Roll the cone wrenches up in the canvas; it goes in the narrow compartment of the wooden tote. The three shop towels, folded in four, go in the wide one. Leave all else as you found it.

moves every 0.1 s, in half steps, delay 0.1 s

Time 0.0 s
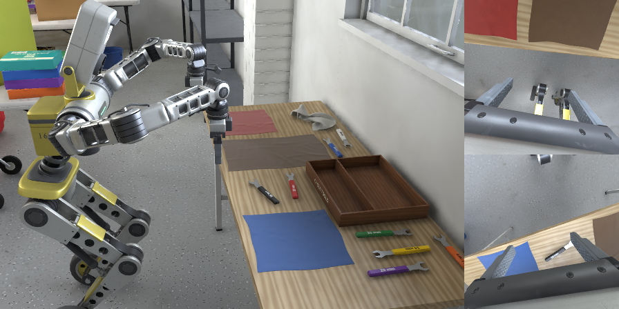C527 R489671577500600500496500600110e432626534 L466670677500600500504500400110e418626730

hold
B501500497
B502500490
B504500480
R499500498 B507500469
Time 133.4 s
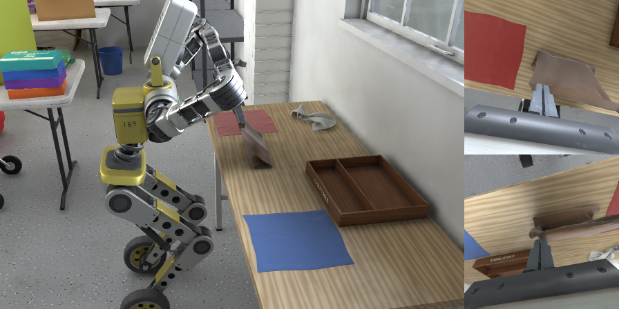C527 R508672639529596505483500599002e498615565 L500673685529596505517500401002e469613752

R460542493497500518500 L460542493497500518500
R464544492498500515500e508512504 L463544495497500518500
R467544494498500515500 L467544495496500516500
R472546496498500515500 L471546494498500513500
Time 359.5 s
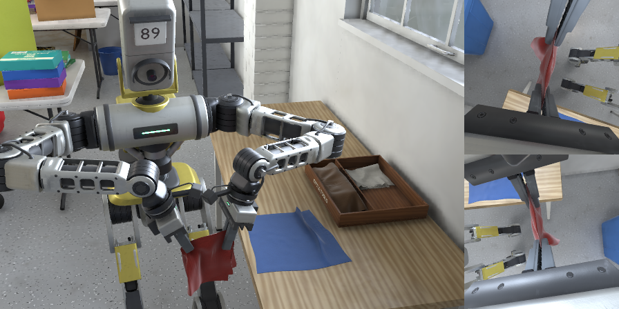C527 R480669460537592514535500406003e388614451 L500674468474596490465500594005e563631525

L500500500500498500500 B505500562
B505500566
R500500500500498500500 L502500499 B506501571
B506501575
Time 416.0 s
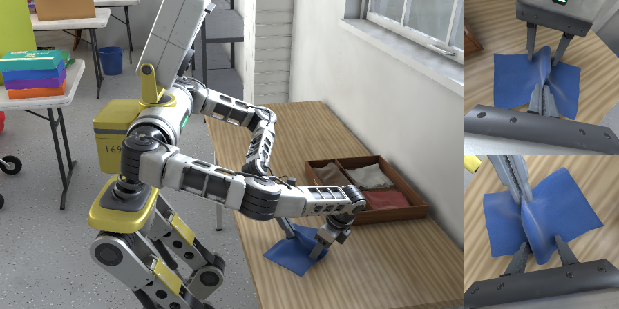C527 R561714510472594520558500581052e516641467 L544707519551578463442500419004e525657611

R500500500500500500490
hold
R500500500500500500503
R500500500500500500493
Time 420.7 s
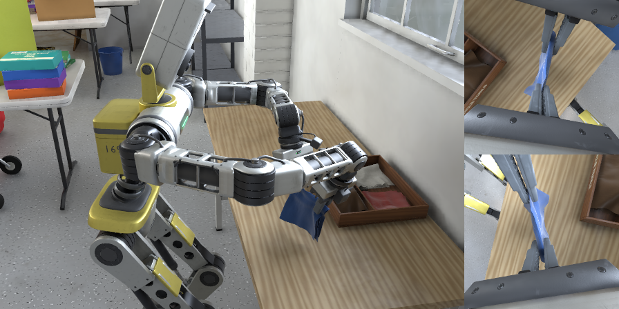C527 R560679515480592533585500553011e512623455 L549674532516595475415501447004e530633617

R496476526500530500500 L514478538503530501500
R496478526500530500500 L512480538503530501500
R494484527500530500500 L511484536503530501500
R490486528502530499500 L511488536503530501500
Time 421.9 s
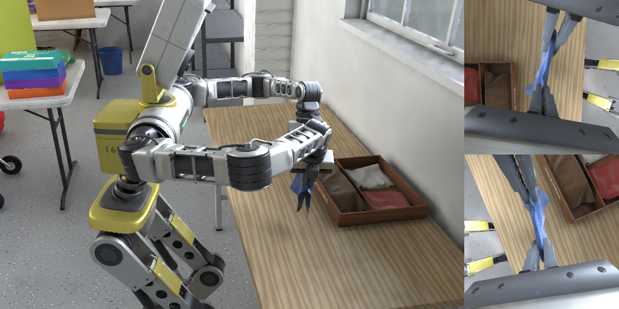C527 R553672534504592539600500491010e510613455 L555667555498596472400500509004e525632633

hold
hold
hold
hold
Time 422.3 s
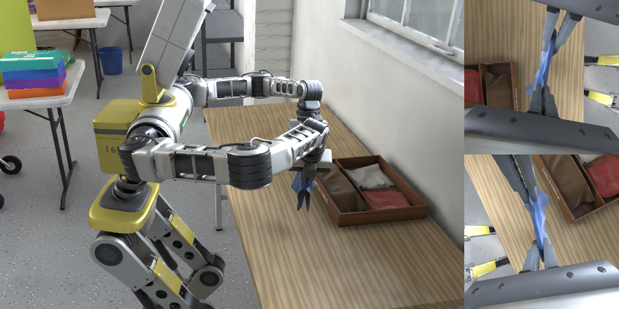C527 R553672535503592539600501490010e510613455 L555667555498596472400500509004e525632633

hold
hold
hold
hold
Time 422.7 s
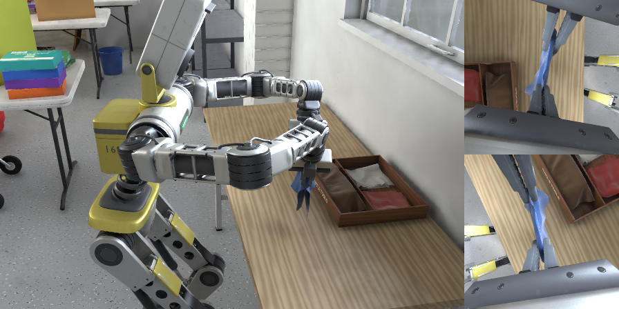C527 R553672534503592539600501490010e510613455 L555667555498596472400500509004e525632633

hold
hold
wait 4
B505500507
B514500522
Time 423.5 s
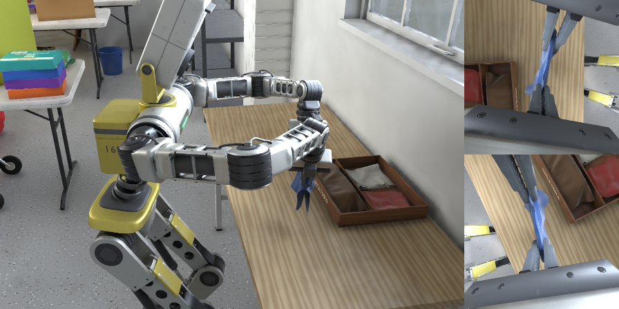C527 R553672535503592539600501490010e511613455 L555667555498596472400500509004e525632633

R503500501 L501502504 B524501540
B532502554
R501500502 B537502563
L501500504 B539502566
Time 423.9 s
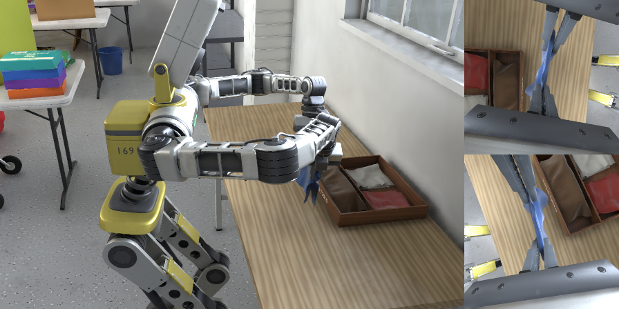C527 R565672549498592539600501503010e536613466 L564667570501596472400500496004e524632645

R500500500 B537502563
B532502553
B523501539
L499500498 B512500522
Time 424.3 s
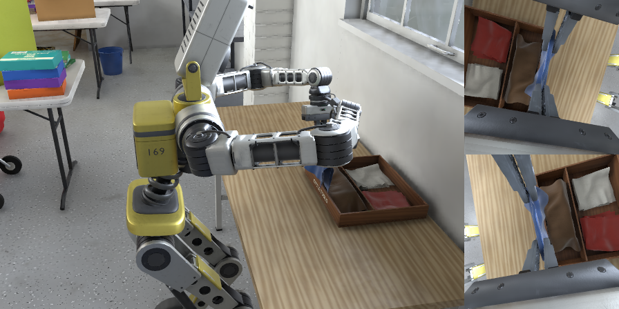C527 R578672571491592538598501521010e562613483 L574667591506596473402500479004e521632657

R499498496
R498498494 L499498496
hold
hold
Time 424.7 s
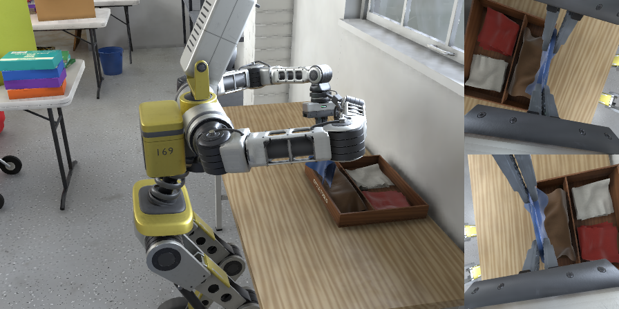C527 R579672573491592538597500523010e563613484 L574667594507596473403500477004e521632657

hold
hold
R500500500 L500500500
hold
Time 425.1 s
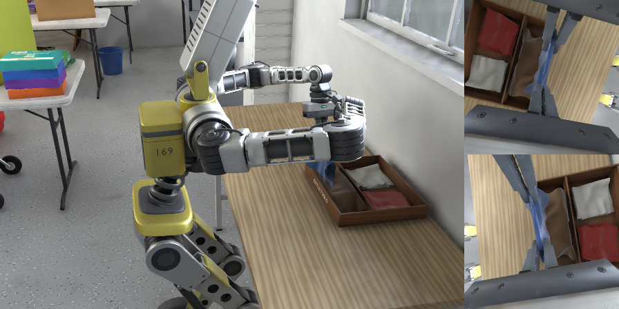C527 R579672573491592538597501523010e563613484 L574667594507596473403500477004e521632657

hold
hold
hold
hold
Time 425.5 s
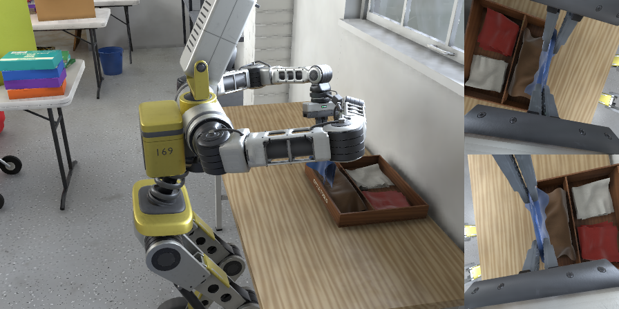C527 R579672573491592538597501523010e563613484 L574667594507596473403500477004e521632657

R529498497501500491500 L529500499501502491500
R560498496504502484500 L558498499504502484500
R572498497504502480500 L573498498505502482500
R572498497504502480500 L573498498506502479500
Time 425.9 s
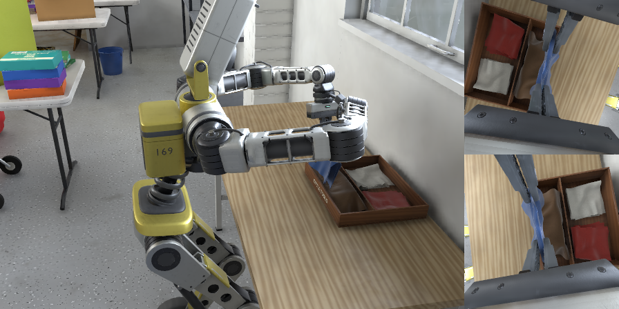C527 R587672573498592539597493522010e564614484 L582667593513596474403507478004e524632654

R570498497504502480500 L571500501506502479500
R569500500506502479500 L571500501506502479500
R566502503504502480500 L568502504504502480500
R562504504504502480500 L563504508504502480500
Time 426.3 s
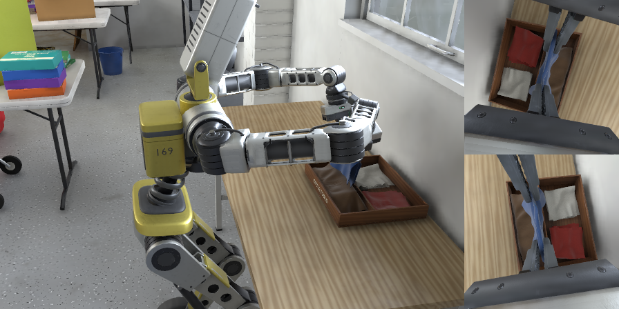C527 R602672573512590543595478520010e564616485 L597667593526594477404522480004e528632648

R557506510504502480500 L559508513504502480500
R552508513504502480500 L555510516504502480500e506502492
R549512516503504482500 L551514518505502482500e503500495
R547514517503504482500e503504522 L550514520505500482500
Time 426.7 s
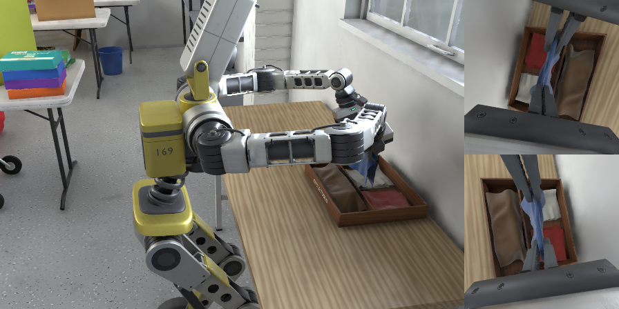C527 R614673575525586545592464518010e565618489 L610669595538590479408535483004e529632646

R547514517503502482500 L550514520505500482500
R548512519505502482500 L548514521505502482500
R548514519505502482500 L549516523505502482500
R543512516504502484500 L546514521503502482500
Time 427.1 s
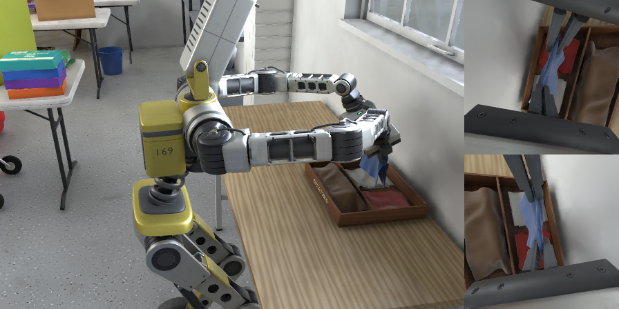C527 R624676579536581546587453515009e566620494 L620672599549585481413547485004e530634644

R526508511501502489500 L529508514503500489500
hold
hold
hold
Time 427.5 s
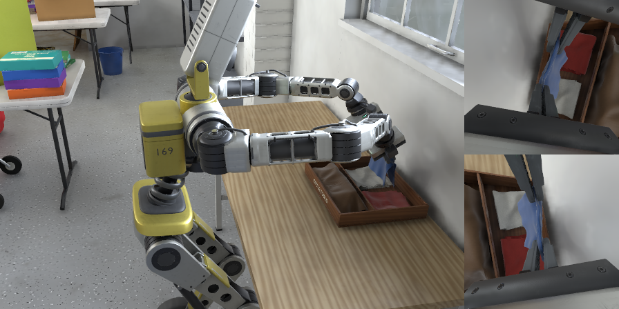C527 R629678581542578546584447514009e566621497 L625673601554582482416553486004e531635643

hold
hold
hold
hold
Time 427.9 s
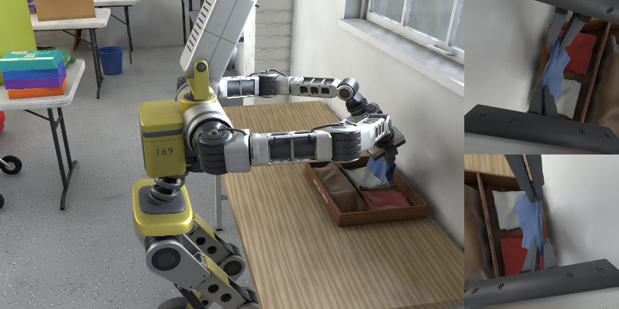C527 R629678581542578546584447514009e566621497 L625673601554582482416553486004e531635643

hold
hold
hold
hold
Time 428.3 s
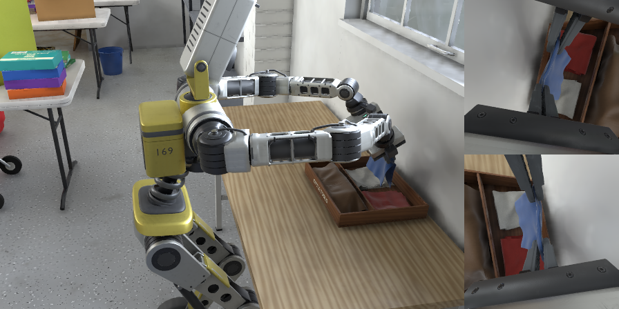C527 R629678581542578546584447514009e566621497 L625673601555582482416553486004e531635643

hold
hold
hold
hold
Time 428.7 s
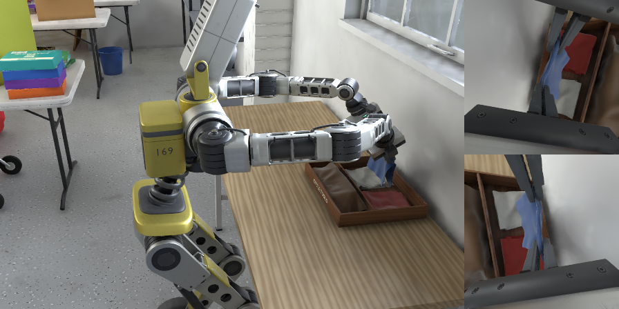C527 R629678581542578546584447514009e566621497 L625673601555582482416553486004e531635643

hold
hold
hold
hold
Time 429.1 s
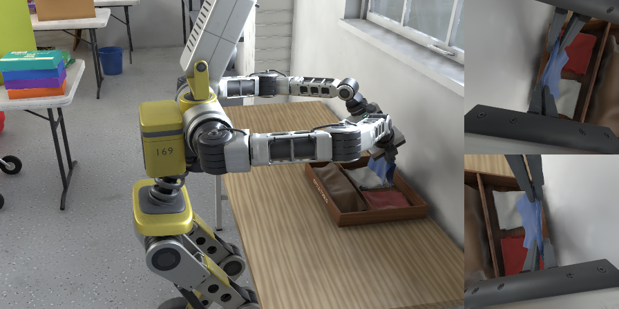C527 R629678581542578546584447514009e566621497 L625673601555582482416553486004e531635643

hold
hold
hold
hold
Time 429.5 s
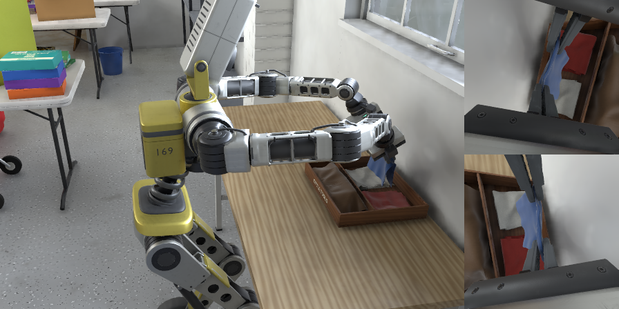C527 R629678581542578546584447514009e566621497 L625673601555582482416553486004e531635643

R500510494 L501514497499500498500
R501520491 L504528492
R503526489502500499500 L503534491
R503524489501500497500 L504532492501500497500
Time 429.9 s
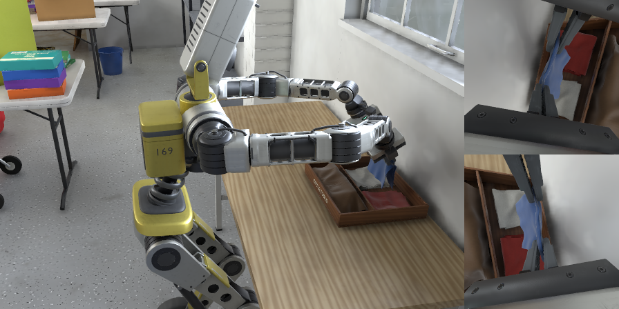C527 R629681580542578546584447514009e566623496 L626677600555581481417553486004e531638642

R505520490 L506530494
R510518493501500496500 L513526496503498495500
R520514498502500493500 L521522500502498493500
R529510499501500489500 L528514504503500489500
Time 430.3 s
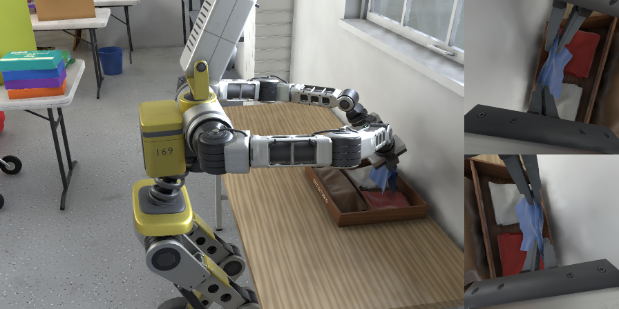C527 R631685578544577547582444514009e566626496 L628682598557580482418556486004e532641640

R537506503502500487500 L536508508502500487500
R537504505502500487500 L540506509502498487500
R537502505503500489500 L540506509503498489500
R537500505503500489500 L536504510503500489500
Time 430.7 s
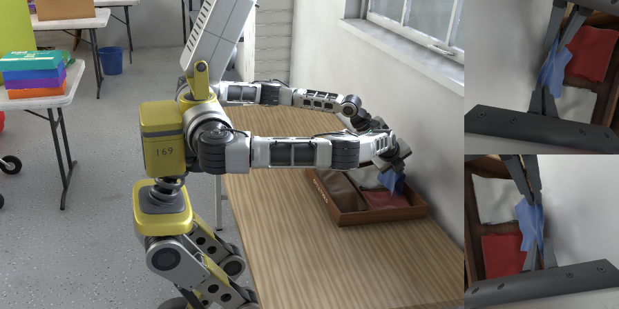C527 R639686579550572548577437513009e566629499 L635684599564575482423562487004e533642635

R533502505503500489500 L534502508503500489500
R533500505503500491500 L532502509503498489500
R531500505501500491500 L532502509503498491500
R530500503501500491500 L530502510503498491500
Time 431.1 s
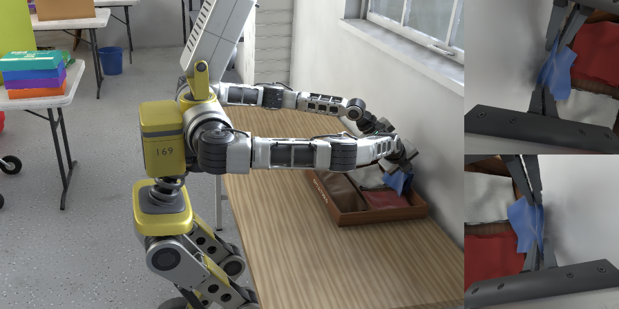C527 R646687580555567549572432512009e566633504 L642685600569570483428568488004e535643630

R518498503 L521500506
R506498500 L508500504
hold
hold
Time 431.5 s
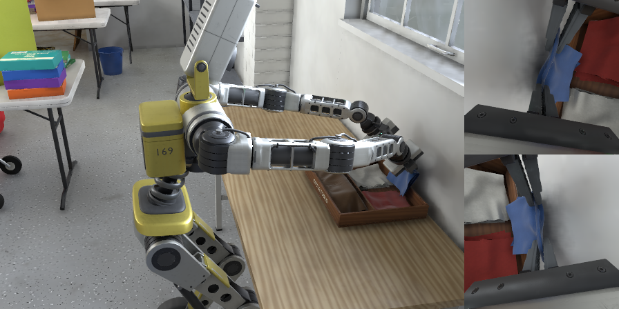C527 R649687581557565549570429512009e565634506 L645685601571568484430571488004e536643627

hold
L501500504500500500500
R499500498 L501502504
R496508499501500502500 L496510501501500502500
R491516497499500504500 L490518501499498504500
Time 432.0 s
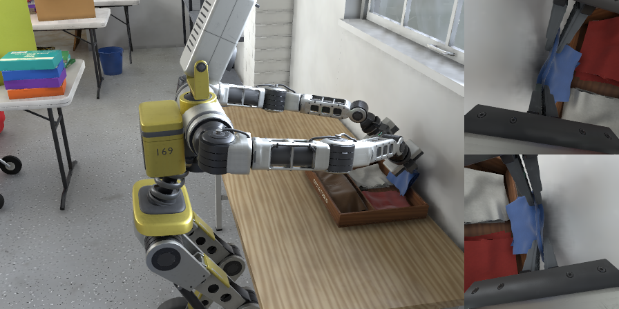C527 R649687581557565550570429512009e565635506 L645685601571568484430570489004e536643627

R482516497500500506500 L484516501499498504500
R475510495500502506500 L477512499499500504500
R473506494498502507500 L473510500500500506500
R475508493498500507500 L472512498499498509500
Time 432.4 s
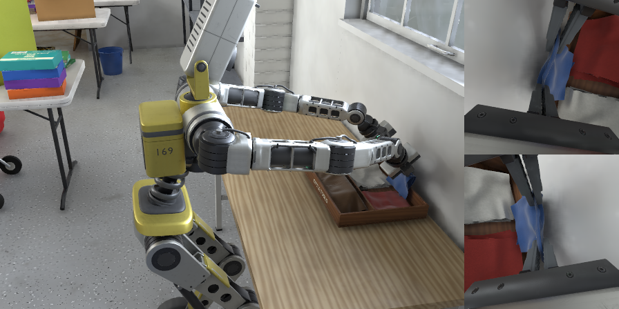C527 R645690580555568549573432512009e566633503 L641688600569571483428568488004e534645631

R475514495499500509500 L477514499499498509500
R477516494499500509500 L477518499500500508500
R477516494499500509500 L477518499499500509500e496498514
R478516496499500509500 L477520499499500509500
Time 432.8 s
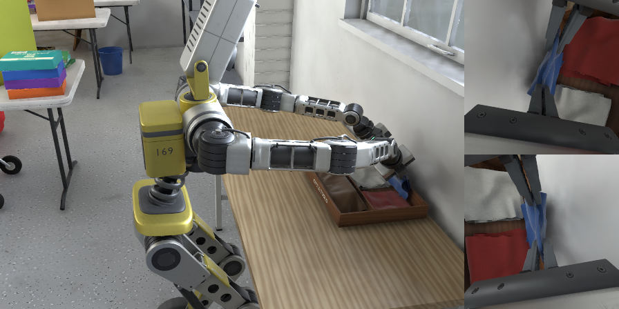C527 R640693579551571548576437513009e566633501 L636691599565574483424563488004e533646634

R480518496499500511500 L479520500499498509500
R480518496499500509500 L479522500499498511500
R482518495499500509500 L481520500501500510500
R482518495499500509500 L479520498500500508500
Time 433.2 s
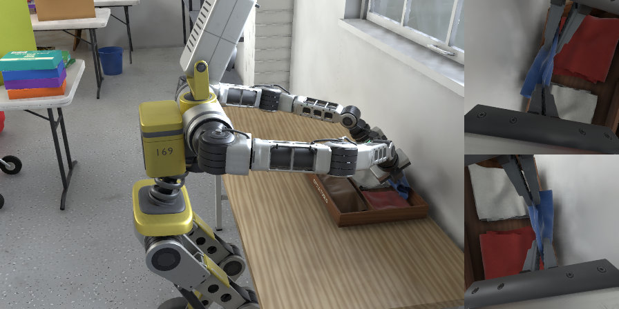C527 R636696579546575547580442513009e566634500 L632695599560578482420558486004e532646636

R482518495499500509500 L479522498499500509500
R480516496499500509500 L479524498499500511500
R480516496499500511500 L479522498499498511500
R480516496499500511500 L479520498499498511500
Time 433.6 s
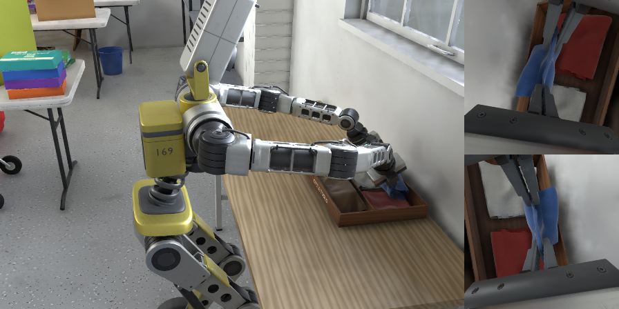C527 R631700578541578546584448514009e566635499 L628699598554582481416553486004e531648637

R480516496499500511500 L477518499497500511500
R478514496499498511500 L477518499497500511500
R477512494497498511500 L475518499499500511500
R479512494497500509500 L477516499499500511500
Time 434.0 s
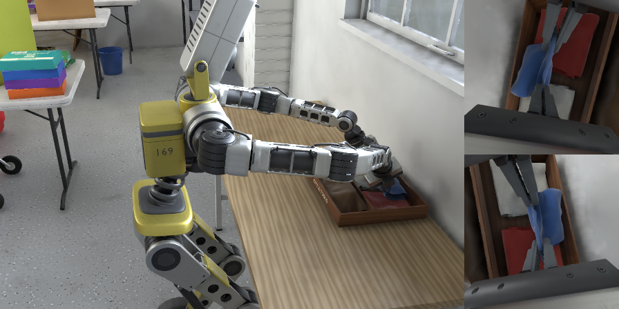C527 R627704577534582546588455515009e566636498 L623703597548585480412546485004e531649638

R487506498 L484510501500500508500
R495502497
hold
hold
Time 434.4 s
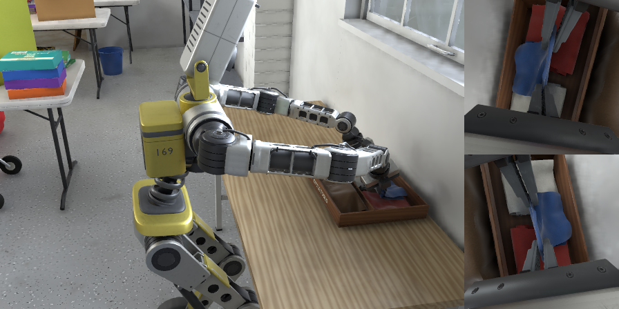C527 R624705577532584545589458515009e566636498 L620705597545587479411542485004e530649638

R497498497501500502500e502490499 L496500501501498502500
R491498497e503490497 L492500500
R489498497501500502500 L490502501501500504500
R488500495499500503500 L487502500499500504500
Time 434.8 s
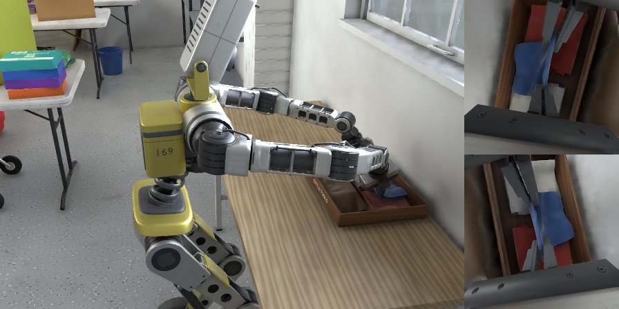C527 R623705577531584545590459515009e566635497 L619705597544588479410541485004e530650639

R488498495499500504500 L487500500499500504500
R487496498 L488500502
hold
R499498498
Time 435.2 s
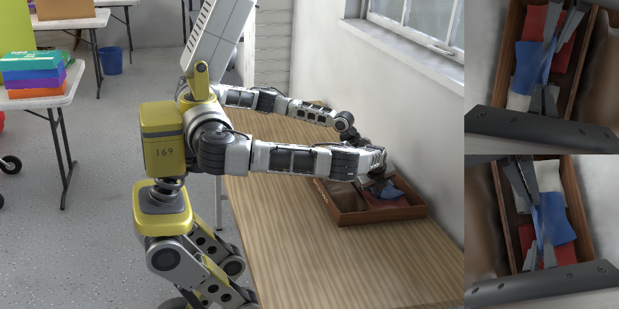C527 R620705576529585545591461515009e566634496 L617704596542588479409540485004e529650640

hold
hold
L499502503501498502510
L501502502501498502505
hold
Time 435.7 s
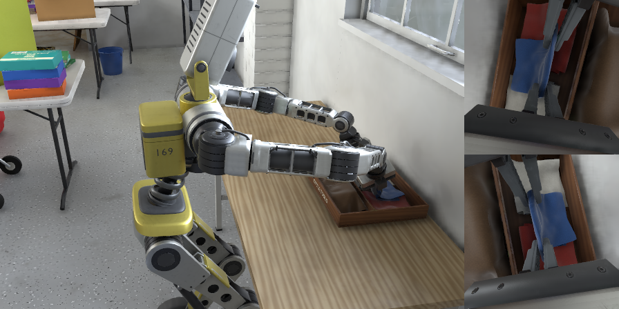C527 R621705576529585544591461515009e566634495 L617705597542588479409539484008e529650640

hold
hold
hold
R498500501500500500510 L499500498500500500508
R498500501500500500508
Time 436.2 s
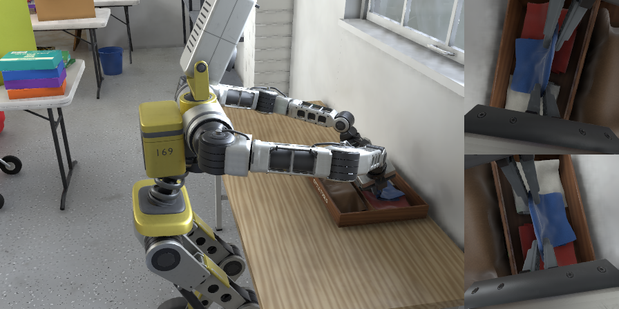C527 R620705576529585545591461515019e566634495 L617705596542589479409539484015e529649640

R500500500
hold
hold
hold
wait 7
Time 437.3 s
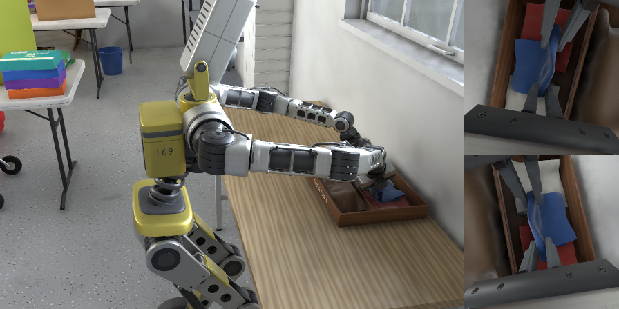C527 R620705576529585545591461515017e566634495 L617705596542589479409539484015e529650640

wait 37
R500500500500500500509 L500500500500500500507
hold
hold
hold
R497496499 L496496501
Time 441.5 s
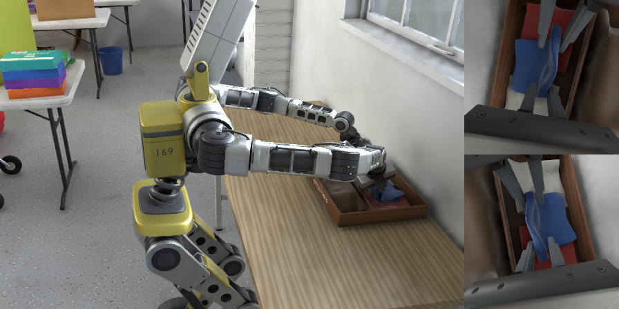C527 R620705576529585545591461515026e566634495 L617705596542589479409539484022e529650640

R493492498 L492492500
R491488497 L490488501500500500503
R489486497500500500503 L489488499
R489484497 L492484500
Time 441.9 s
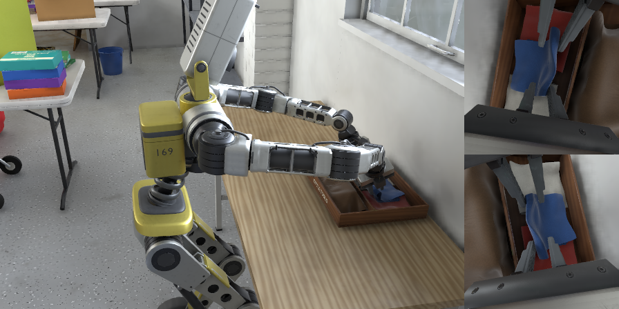C527 R619703575529585545591461515029e566632494 L615703596542589479409539484025e528649642

R489480497499500503500 L492480500
R490476495 L490476501499500503500
R491472497499500504500 L490474501499500504500
R490470495499500504500 L490468501499500504504
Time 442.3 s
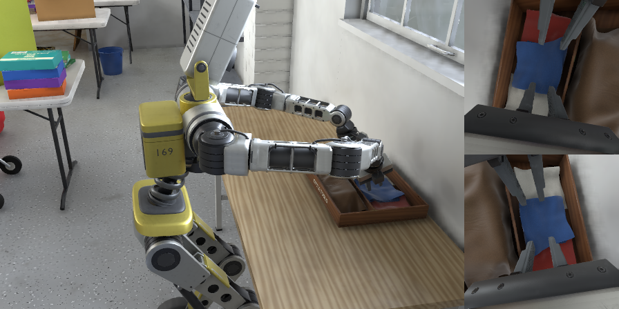C527 R616698575528585544591462515029e566629491 L613698597540589479409538484025e528647644

R489466493497500505503 L488466502500500506500e500476508
R488460487496500508505 L483462505500500508504
R482456483495502510500 L477456507501500510500
R480454477493502511503 L474454510500500513503
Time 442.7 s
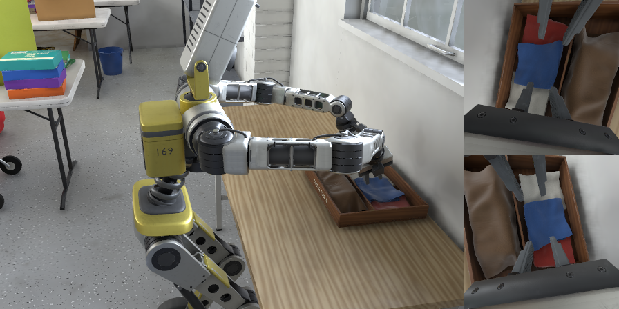C527 R614689572523588542593468516034e565624489 L609690598535591479407532484033e528642646

R478450475491502511500 L474450512500500513500
R480448475491502511503 L472450511500500515504
R480448475491502513500 L470448511500498515500
R483462478493502511500 L478460509501498510500
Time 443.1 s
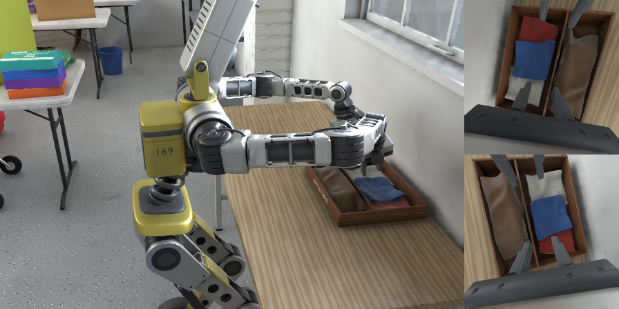C527 R609679567516592536596477516040e564617485 L603679600526594479404523484040e527636648

R491482490495500506500 L489482504
L498496501
hold
hold
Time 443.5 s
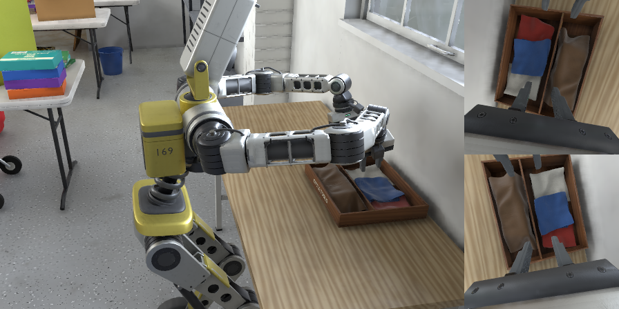C527 R608676565514593534596479516040e564616485 L602676601524595480404521483040e527635649

hold
hold
R497502499 L499502498
hold
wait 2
